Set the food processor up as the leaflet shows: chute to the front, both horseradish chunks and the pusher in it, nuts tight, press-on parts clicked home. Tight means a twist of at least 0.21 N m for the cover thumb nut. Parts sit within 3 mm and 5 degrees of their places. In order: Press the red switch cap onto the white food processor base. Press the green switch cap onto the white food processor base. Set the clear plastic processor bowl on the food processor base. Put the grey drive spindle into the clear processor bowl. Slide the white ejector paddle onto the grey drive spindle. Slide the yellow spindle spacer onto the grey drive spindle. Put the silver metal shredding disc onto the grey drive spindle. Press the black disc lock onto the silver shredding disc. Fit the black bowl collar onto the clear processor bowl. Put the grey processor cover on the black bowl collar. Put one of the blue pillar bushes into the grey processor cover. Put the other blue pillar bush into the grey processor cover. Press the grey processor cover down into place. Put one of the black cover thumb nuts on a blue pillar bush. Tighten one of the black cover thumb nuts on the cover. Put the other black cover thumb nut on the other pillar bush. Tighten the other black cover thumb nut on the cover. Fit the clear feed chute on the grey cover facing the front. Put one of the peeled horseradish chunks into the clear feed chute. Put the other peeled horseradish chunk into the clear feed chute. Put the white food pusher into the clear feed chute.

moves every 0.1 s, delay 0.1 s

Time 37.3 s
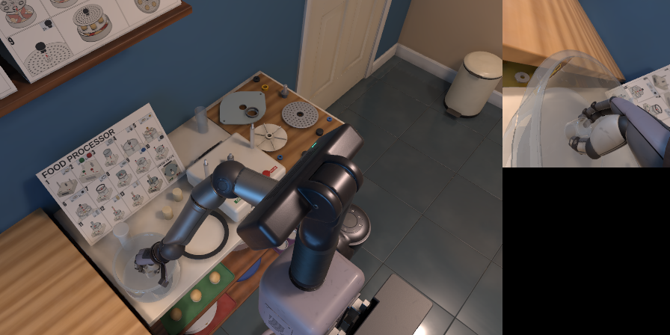C553 R424796383500600500403500524025t513520604i521557605m505557605r492534551e490691397

R538446532500504500500t502521494r500500498
R540448535500504500500r500501498
R541450538500504500500
R541452540500504500500
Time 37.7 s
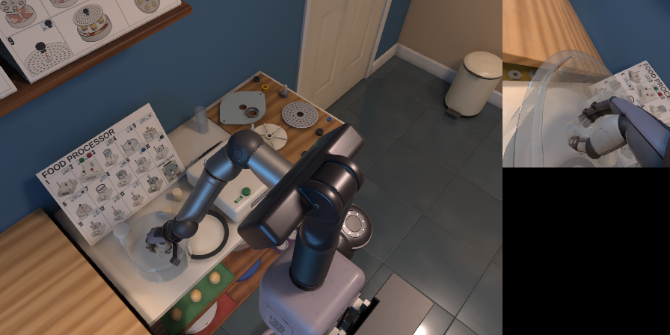C553 R435780393500600500404500528024t513520604i520557605m505557605r492534548e502675406

R541454542r500501499
R540455544500503499500
R539456546500504499500
R538457547500504499500
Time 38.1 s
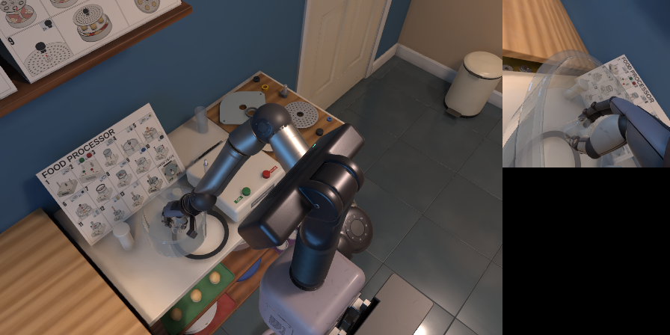C553 R447766407500600500405500532024t513520604i520557605m505557605r492535547e516661410

R537458548500504500500
R536459550500504500500
R536460552500504500500
R534461553500504500500
